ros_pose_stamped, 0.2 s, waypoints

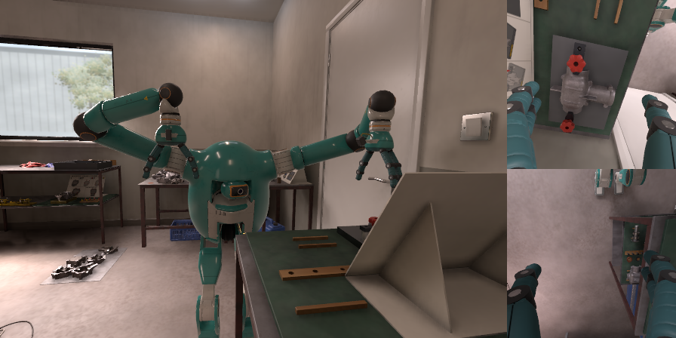R 369 -199 1083, 0 0 -100, 0 100 0, 126, tips 0 -75 146, 12 74 147, -12 74 147. L 456 431 1077, 1 -1 -100, -99 -15 -1, 126, tips 0 75 146, 12 -74 146, -12 -74 146. Base. Camera 1124 -63 1178, -98 15 -10, 15 99 2
right_pose: {position: {x: 0.3691, y: -0.1994, z: 1.0834}, orientation: {x: 0.000, y: -1.000, z: 0.000, w: 0.000}}
right_gripper: {position: 0.1261}
right_thumb: {thumb_x: 0.0000, thumb_y: -0.0749, thumb_z: 0.1456}
right_index: {index_x: 0.0115, index_y: 0.0736, index_z: 0.1467}
right_middle: {middle_x: -0.0115, middle_y: 0.0736, middle_z: 0.1467}
left_pose: {position: {x: 0.4556, y: 0.4307, z: 1.0765}, orientation: {x: -0.759, y: 0.652, z: -0.005, w: 0.001}}
left_gripper: {position: 0.1261}
left_thumb: {thumb_x: 0.0000, thumb_y: 0.0752, thumb_z: 0.1456}
left_index: {index_x: 0.0115, index_y: -0.0738, index_z: 0.1464}
left_middle: {middle_x: -0.0115, middle_y: -0.0744, middle_z: 0.1464}
base: {forward: 0.0000, left: 0.0000, turn_left: 0.000}

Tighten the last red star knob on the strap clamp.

right_pose: {position: {x: 0.3692, y: -0.1990, z: 1.0834}, orientation: {x: 0.000, y: -1.000, z: 0.000, w: 0.000}}
left_pose: {position: {x: 0.4526, y: 0.4137, z: 1.0746}, orientation: {x: -0.755, y: 0.656, z: -0.007, w: -0.008}}
left_thumb: {thumb_x: 0.0000, thumb_y: 0.0744, thumb_z: 0.1456}
left_index: {index_x: 0.0115, index_y: -0.0742, index_z: 0.1461}
left_middle: {middle_x: -0.0115, middle_y: -0.0743, middle_z: 0.1463}
base: {forward: 0.0002, left: 0.0000, turn_left: 0.000}
